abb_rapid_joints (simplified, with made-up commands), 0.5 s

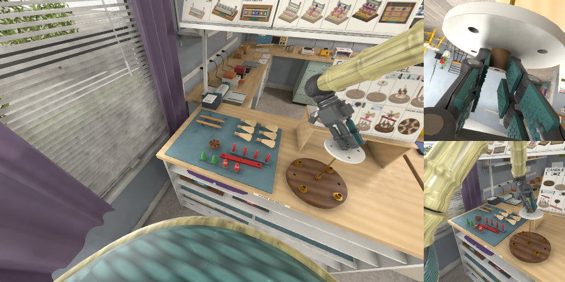R joints 138 11 20 100 -48 -100 -15, 643 -286 278, -51 -66 -55, 79 -61 0, 21. Torso joints 670. Camera 125 30 660, 64 26 -72, 38 -93 0
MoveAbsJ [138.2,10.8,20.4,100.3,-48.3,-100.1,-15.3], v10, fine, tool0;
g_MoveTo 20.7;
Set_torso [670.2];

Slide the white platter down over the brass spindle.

MoveAbsJ [137.5,10.5,20.2,100.4,-48.3,-99.4,-14.9], v20, fine, tool0;
g_MoveTo 9.0;
